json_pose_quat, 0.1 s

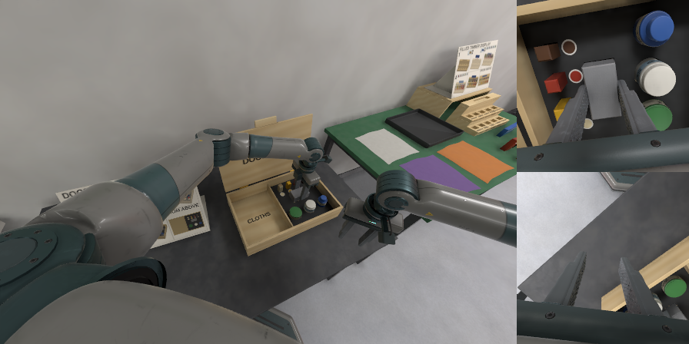R 462 -160 163, 0 0 -100, 5 100 0, 49. L 657 40 54, 0 0 -100, -71 -70 0, 43. Base. Head 22 48. Camera 130 29 747, 62 25 -75, 38 -93 0
{"right": {"position": [0.462, -0.160, 0.163], "rotation": [0.001, 0.027, 1.000, -0.001], "gripper": 0.049}, "left": {"position": [0.657, 0.040, 0.054], "rotation": [0.001, 0.923, -0.384, 0.000], "gripper": 0.043}, "base": [0.000, 0.000, 0.000], "head": [0.385, 0.837]}

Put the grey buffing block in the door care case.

{"right": {"rotation": [0.001, 0.027, 1.000, -0.002]}, "left": {"position": [0.657, 0.040, 0.048], "gripper": 0.038}, "head": [0.383, 0.837]}
